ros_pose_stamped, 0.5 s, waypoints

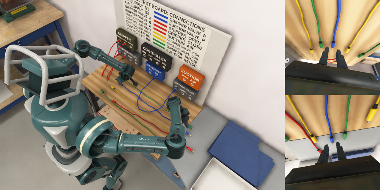R 477 -428 52, 4 -50 -87, 100 7 1, 24. L 491 121 51, 7 50 -86, -99 13 0, 24. Base. Camera -83 -589 1105, 44 39 -81, 65 -76 -1
right_pose: {position: {x: 0.4766, y: -0.4275, z: 0.0520}, orientation: {x: 0.659, y: 0.707, z: -0.173, w: 0.191}}
right_gripper: {position: 0.0243}
left_pose: {position: {x: 0.4913, y: 0.1212, z: 0.0508}, orientation: {x: -0.635, y: 0.727, z: 0.171, w: 0.196}}
left_gripper: {position: 0.0244}
base: {forward: 0.0000, left: 0.0000, turn_left: 0.000}

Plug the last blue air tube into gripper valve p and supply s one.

right_pose: {position: {x: 0.4763, y: -0.4391, z: 0.0150}, orientation: {x: 0.656, y: 0.710, z: -0.172, w: 0.192}}
left_pose: {position: {x: 0.4924, y: 0.1312, z: 0.0160}, orientation: {x: -0.637, y: 0.726, z: 0.170, w: 0.193}}
